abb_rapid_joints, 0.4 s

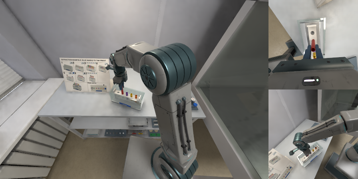R joints -47 22 -7 96 3 62 140, 435 334 166, 0 0 -100, 98 -18 0, 15. Torso joints 480. Base. Camera 1 164 641, 67 12 -74, 17 -98 0
MoveAbsJ [-46.8,21.7,-6.7,96.2,2.9,62.3,139.7], vmax, fine, tool0;
g_MoveTo 14.8;
Set_torso [480.2];
Set_base [0.0,0.0,0.0];

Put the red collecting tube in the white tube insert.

MoveAbsJ [-46.7,24.8,-6.5,100.2,3.5,55.3,139.3], vmax, fine, tool0;
g_MoveTo 0.0;
